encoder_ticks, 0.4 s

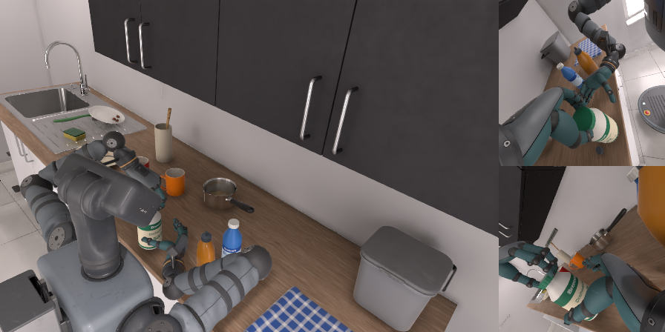R joints 97 0 -129 123 -28 -74 -144, 323 205 121, -4 100 -3, 100 4 0, 96, tips 15 -12 123, 21 106 124, 4 106 125, -13 106 121, -28 104 102. L joints 137 91 -105 116 125 -87 -30, 314 266 188, 0 -1 -100, -44 90 -1, 47, tips 15 -17 124, 24 -78 125, 6 -81 125, -10 -43 56, -22 -42 51. Torso joints 707. Camera -140 -519 872, 66 56 -51, 68 -73 9
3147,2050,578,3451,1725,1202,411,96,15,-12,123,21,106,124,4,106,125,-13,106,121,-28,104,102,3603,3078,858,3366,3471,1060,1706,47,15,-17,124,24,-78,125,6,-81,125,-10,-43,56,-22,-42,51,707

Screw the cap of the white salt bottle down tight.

3146,2051,578,3451,1724,1203,411,96,15,-12,123,21,107,124,4,107,125,-13,106,121,-28,105,102,3597,3134,915,3400,3309,1062,1961,32,18,-51,114,22,-61,122,6,-63,121,-11,-43,56,-22,-41,51,707
